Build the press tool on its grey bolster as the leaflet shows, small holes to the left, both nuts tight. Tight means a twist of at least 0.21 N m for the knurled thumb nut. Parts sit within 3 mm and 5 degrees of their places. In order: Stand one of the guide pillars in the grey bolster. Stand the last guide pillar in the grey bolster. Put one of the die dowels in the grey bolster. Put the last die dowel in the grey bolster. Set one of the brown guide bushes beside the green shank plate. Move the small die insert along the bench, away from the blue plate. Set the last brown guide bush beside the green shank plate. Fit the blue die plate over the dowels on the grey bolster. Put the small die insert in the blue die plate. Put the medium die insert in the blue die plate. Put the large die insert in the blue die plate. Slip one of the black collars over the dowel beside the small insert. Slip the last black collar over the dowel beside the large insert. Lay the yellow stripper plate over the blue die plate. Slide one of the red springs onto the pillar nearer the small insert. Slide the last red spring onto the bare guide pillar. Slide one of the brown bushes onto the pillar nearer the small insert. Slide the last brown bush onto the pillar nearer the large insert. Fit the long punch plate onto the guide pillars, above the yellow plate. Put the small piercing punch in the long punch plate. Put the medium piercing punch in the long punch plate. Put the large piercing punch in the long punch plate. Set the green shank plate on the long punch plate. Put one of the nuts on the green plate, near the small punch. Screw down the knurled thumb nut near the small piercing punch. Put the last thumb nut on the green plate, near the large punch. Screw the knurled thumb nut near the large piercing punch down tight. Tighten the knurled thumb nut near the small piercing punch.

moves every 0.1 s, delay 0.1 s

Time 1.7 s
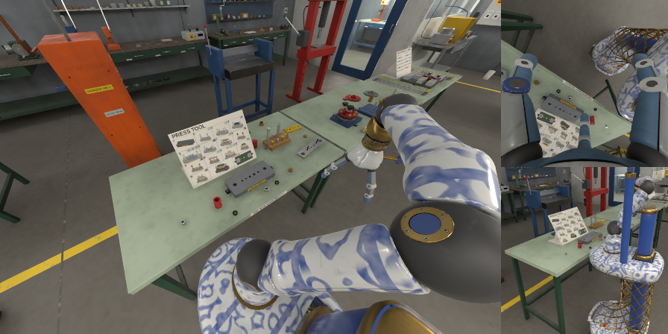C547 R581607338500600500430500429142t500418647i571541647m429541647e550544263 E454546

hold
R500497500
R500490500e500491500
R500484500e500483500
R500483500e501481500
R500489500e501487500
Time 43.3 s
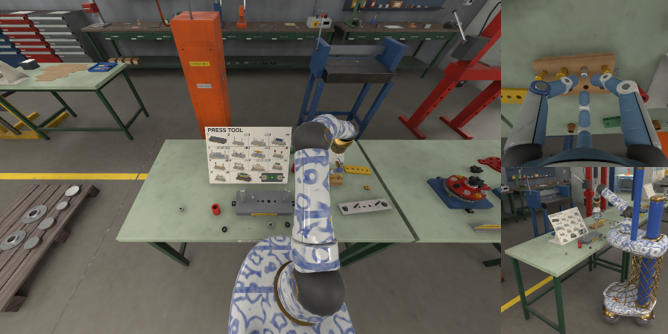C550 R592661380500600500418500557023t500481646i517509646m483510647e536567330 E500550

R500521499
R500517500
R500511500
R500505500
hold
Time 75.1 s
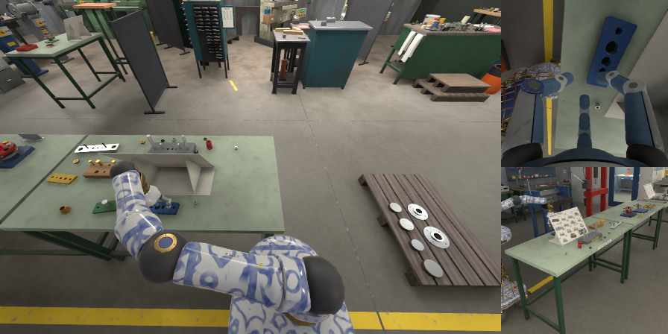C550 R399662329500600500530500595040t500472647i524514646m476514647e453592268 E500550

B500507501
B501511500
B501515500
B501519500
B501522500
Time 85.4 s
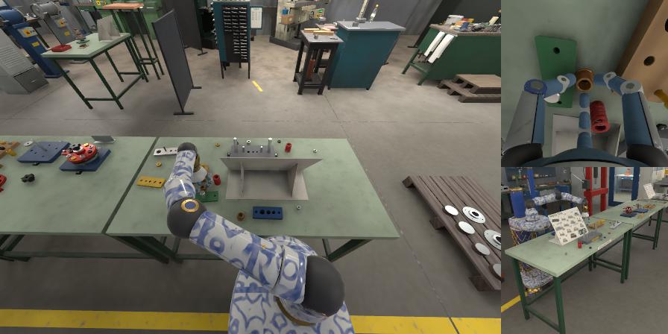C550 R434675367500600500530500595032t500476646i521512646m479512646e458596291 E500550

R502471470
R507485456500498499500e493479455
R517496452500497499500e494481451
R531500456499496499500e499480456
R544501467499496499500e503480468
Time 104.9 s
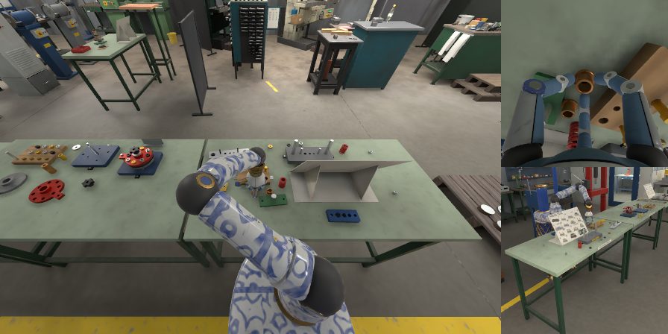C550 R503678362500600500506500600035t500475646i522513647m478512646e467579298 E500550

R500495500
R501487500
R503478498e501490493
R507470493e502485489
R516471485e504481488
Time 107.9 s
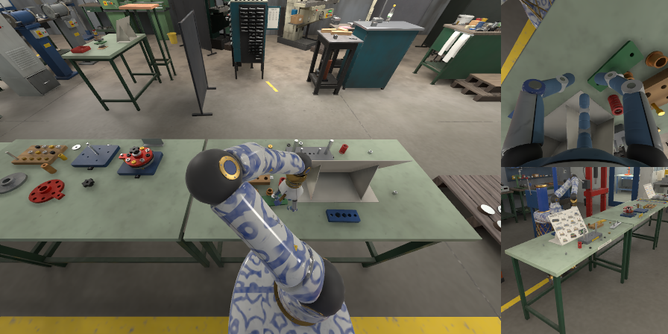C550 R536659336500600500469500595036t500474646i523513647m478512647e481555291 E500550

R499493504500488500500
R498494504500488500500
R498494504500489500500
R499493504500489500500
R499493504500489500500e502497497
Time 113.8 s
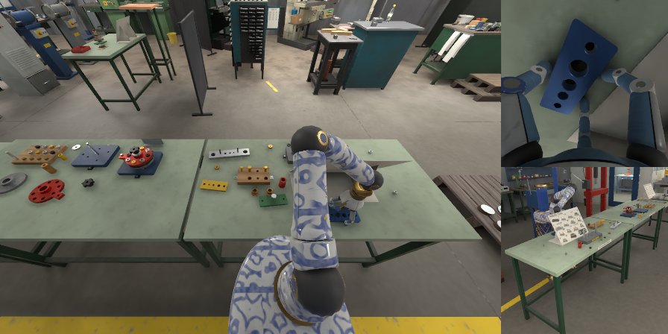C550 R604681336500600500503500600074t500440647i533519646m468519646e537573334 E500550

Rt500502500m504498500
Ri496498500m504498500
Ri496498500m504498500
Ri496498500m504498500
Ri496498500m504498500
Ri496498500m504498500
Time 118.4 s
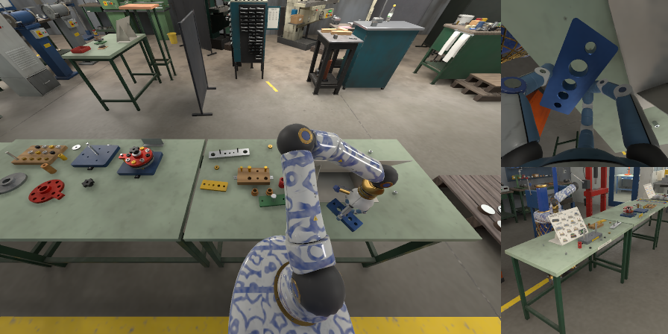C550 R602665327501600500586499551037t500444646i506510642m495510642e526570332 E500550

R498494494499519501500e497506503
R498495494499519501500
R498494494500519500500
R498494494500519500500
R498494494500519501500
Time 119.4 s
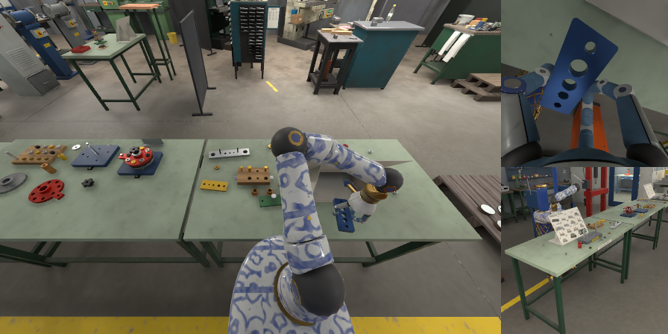C550 R600662321500600500598500482036t500444646i506510642m495510642e523574333 E500550

R498494494500519501500
R498494494500520501500
R498494494500520501500
R498494494500519501500
R498494494500519500500
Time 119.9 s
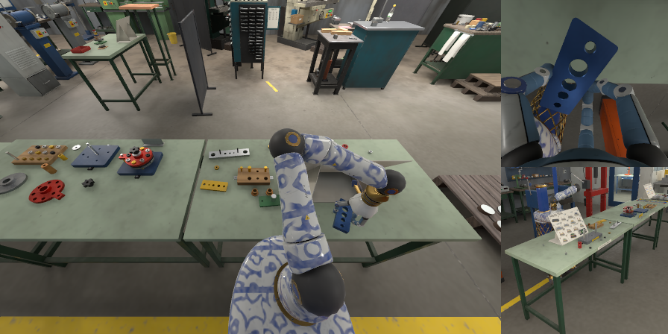C550 R598660318500600500586500448036t500444646i506509642m495509642e522576334 E500550

R498494494500519500500e497504501
R498494494500519501500e498505502
R498494494501519501500m516481484
R498494494501519501500
R498494494501519501500
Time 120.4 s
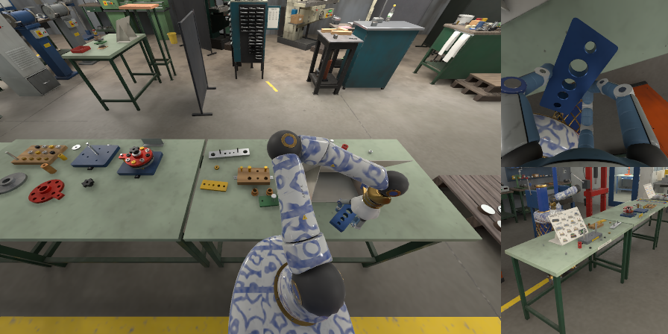C550 R598658315500600500562500422036t500444646i506509642m495509642e520578334 E500550

R498494495500519501500
R498494495500519500500
R498494494500519500500e497507503
R498495494501519500500e499507503
R498495494501519501500i485482485m515481484e500504502
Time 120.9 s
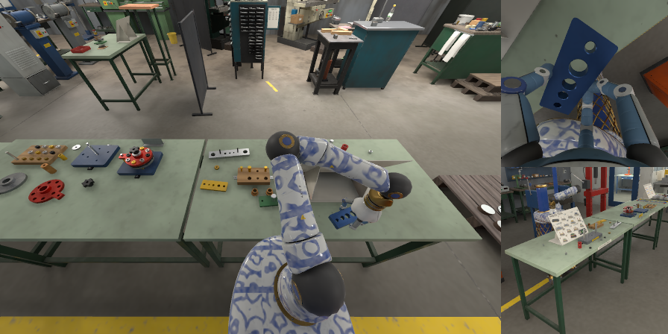C550 R597657312500600500531500405036t500444646i506509642m495509642e520580335 E500550

R498495495501518501500e500502501
R498495495500515500500e498502501
R499496497500509500500e499499500
hold
hold
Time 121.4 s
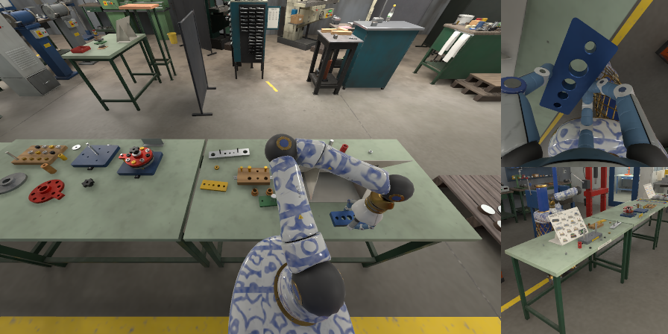C550 R596656310500600500504500400036t500444646i506509642m495509642e519582336 E500550

hold
R500504500501501500500
R500510499501503500500
R500508499
hold
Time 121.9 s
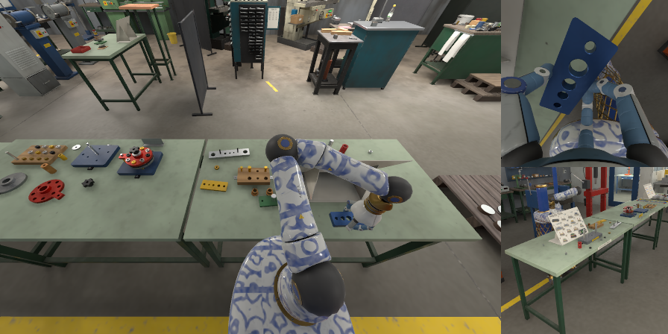C550 R596658310500600500501500400036t500444646i506509642m495509642e520583336 E500550

hold
hold
Ri486481486m514480485
B500498500
B500495500
B500491500
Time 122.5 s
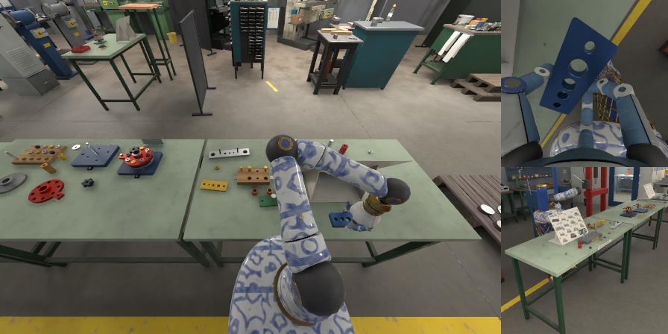C550 R596659310500600500500500400036t500443646i506509642m495509642e520583337 E500550

B500487500
B499483500
B499479500
B499476500
B499472500
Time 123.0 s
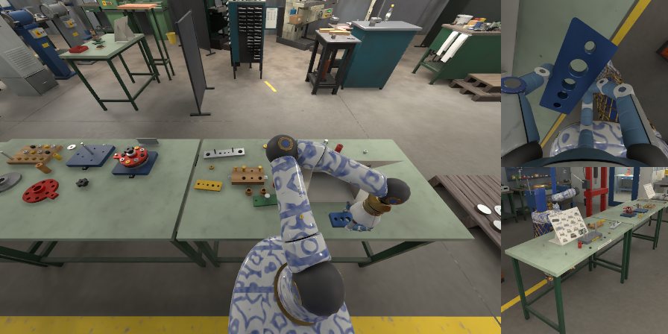C550 R596659310500600500500500400036t500443646i506509642m495509642e519583337 E500550

B499468500
B499465500
B499462499
B499458499
B499455500
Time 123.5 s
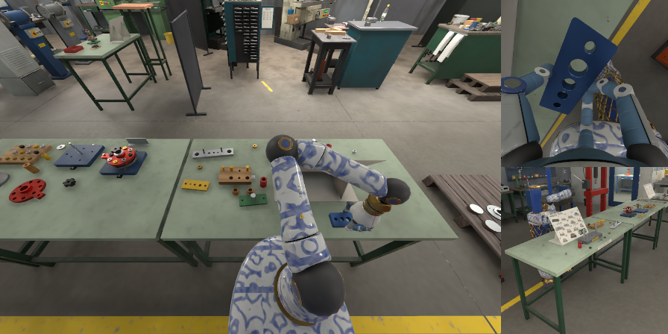C550 R596659310500600500500500400036t500443646i506509642m495509642e518583337 E500550

B498453500
B498451500
B498448500
B499446500
B499444499
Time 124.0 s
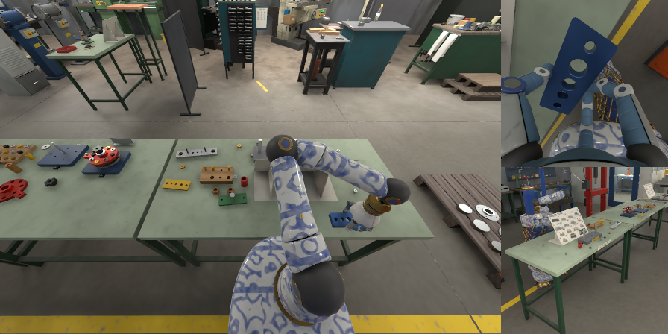C550 R596659310500600500500500400036t500443646i506509642m495509642e517583337 E500550

Ri487481487m513480486 B498442499
B498441500
R500497499 B498439500
B498438500
B498438500
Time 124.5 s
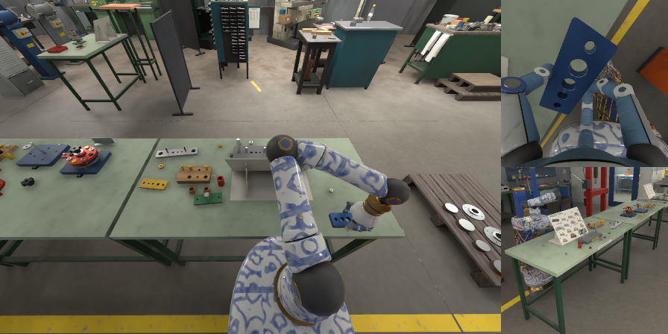C550 R596659309500600500500500400036t500443646i506509642m495509642e517583336 E500550

B498437499
B498437499
B498437500
B498437500
B498437500
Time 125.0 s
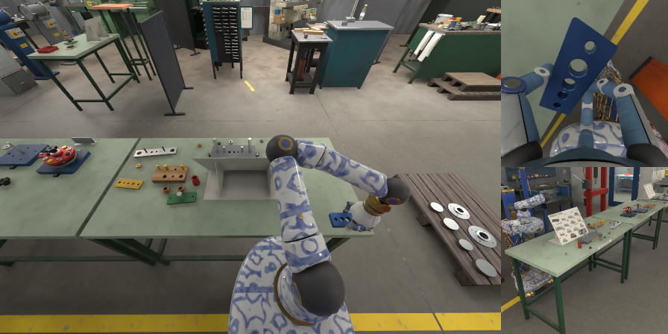C550 R596659309500600500500500400036t500443646i507509642m495509642e517583337 E500550

B498438500
B498440499
B498440499
B498442500
B499444500
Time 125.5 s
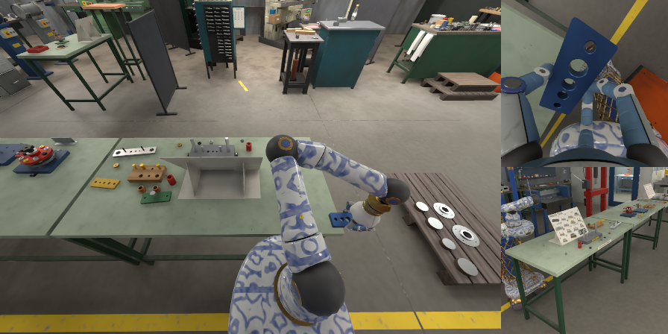C550 R596659309500600500500500400036t500443646i507509642m495509642e517583337 E500550

B499446500
B498447500
B498450499
Ri488481487m512480486 B499452499
B499455500
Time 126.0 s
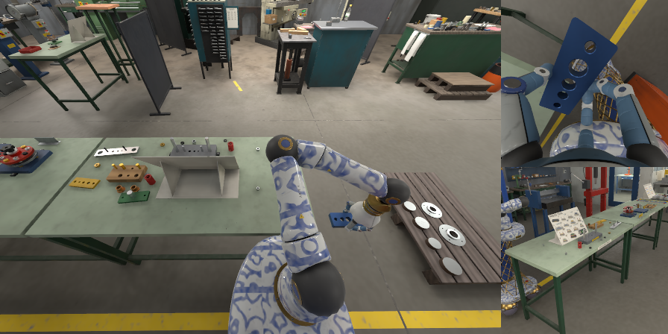C550 R596659310500600500500500400036t500443646i507509642m495509642e517583337 E500550

B499458500
B498461500
B499464500
B499467500
B499471500
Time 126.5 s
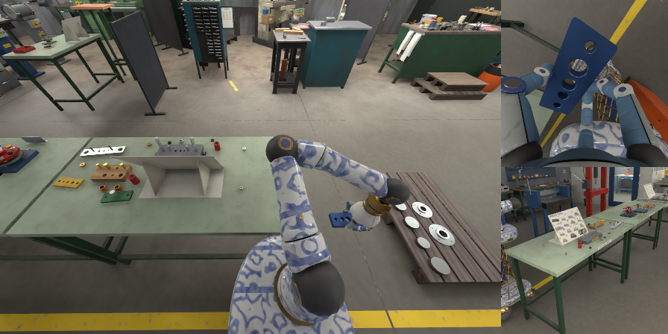C550 R596659310500600500500500400036t500443646i507509642m495509642e518583337 E500550

B499475500
B499479500
B500482500
Rm511480487 B500486500
B500490500
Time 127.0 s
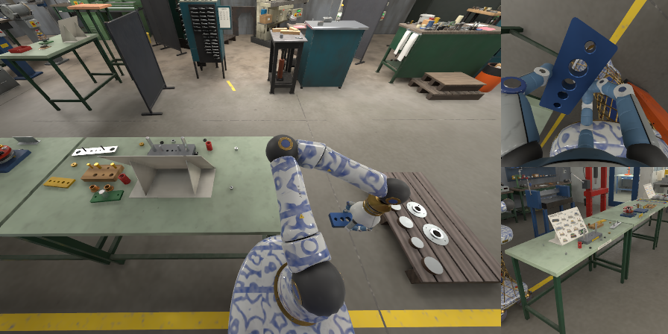C550 R596659310500600500500500400036t500443646i507509642m495509642e519583337 E500550

B499494500
hold
B500498503
B501495510
B500491517
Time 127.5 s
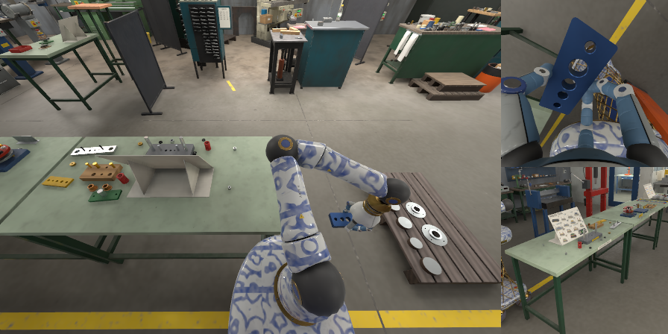C550 R596659309500600500500500400036t500443646i507509642m495509642e520583337 E500550

B500488524
B500485531
B501482538
B501479545
B501476551
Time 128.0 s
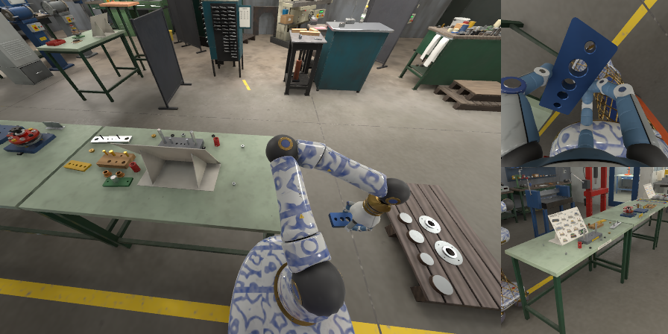C550 R596659309500600500500500400036t500443646i507509642m495509642e521583337 E500550

B501473556
B502471561
B502468566
Ri489481488m510479487 B502466571
B502464574
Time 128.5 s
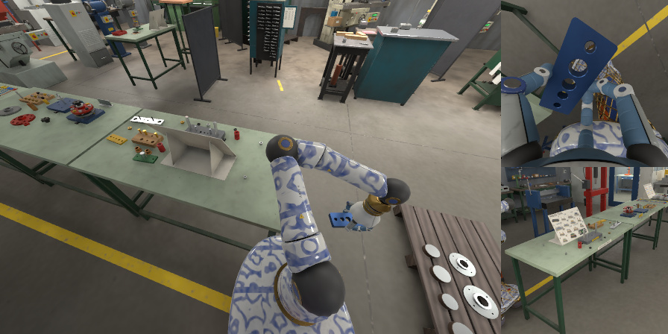C550 R596659309500600500500500400036t500443646i507509642m495509642e521583337 E500550

B503462577
B503461581
B503460584
B503459585
B503458587
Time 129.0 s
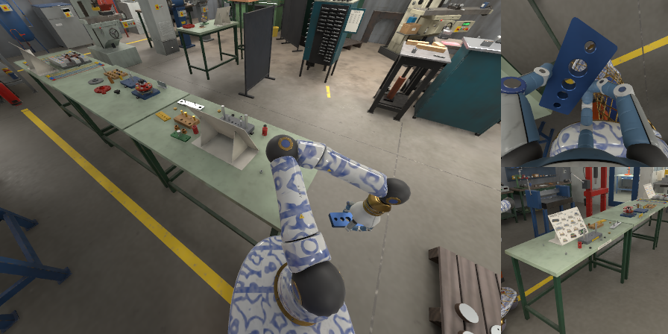C550 R596659310500600500500500400036t500443646i507509642m494509642e521583337 E500550

B504458587
B504458587
B503458587
B503459586
B503460583
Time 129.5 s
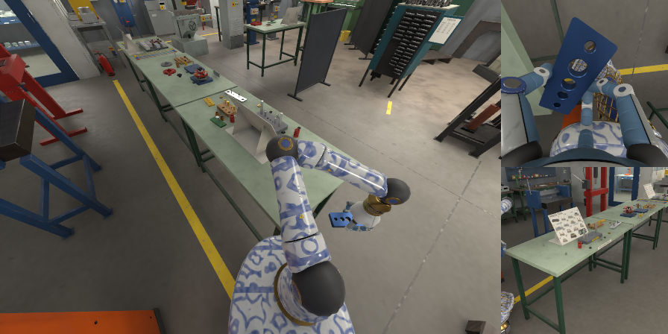C550 R596659309500600500500500400036t500443646i507509642m494509642e520583336 E500550

B503461581
B503462579
B502464575
B502465572
B502467567
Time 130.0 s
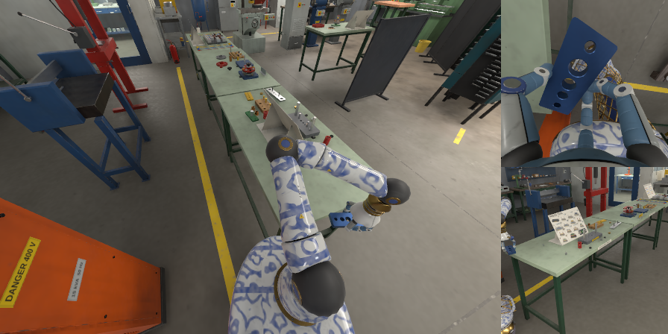C550 R596659309500600500500500400036t500443646i507509642m494509642e521583337 E500550

B502470563
B502473557
Ri490481488m509479488 B501476551
B501478545
B501481539
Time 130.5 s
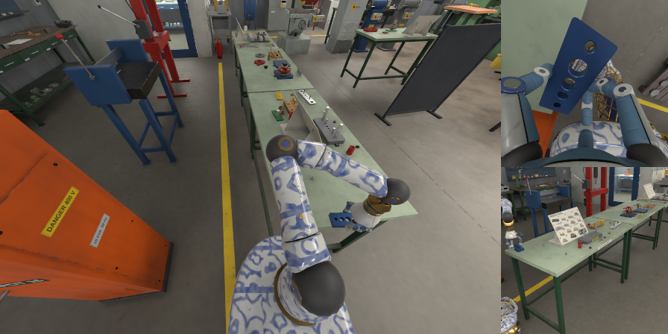C550 R596659309500600500500500400036t500443646i507509642m494509642e520583336 E500550

B500484533
B500487526
B500491519
B500495512
hold
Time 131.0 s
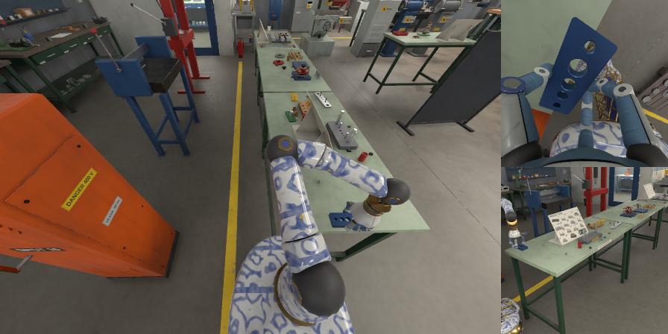C550 R596659309500600500500500400036t500443646i507509642m494509642e520583337 E500550

hold
hold
hold
B500499500
B500496500
B500491500
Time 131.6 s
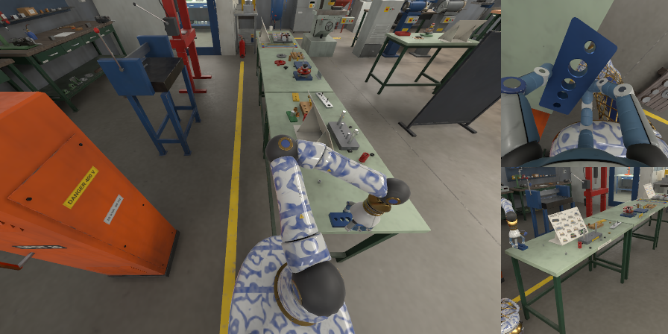C550 R596659309500600500500500400036t500443646i507509642m494509642e520583337 E500550

B500486500
B500481500
B500476500
B500471500
B500467501
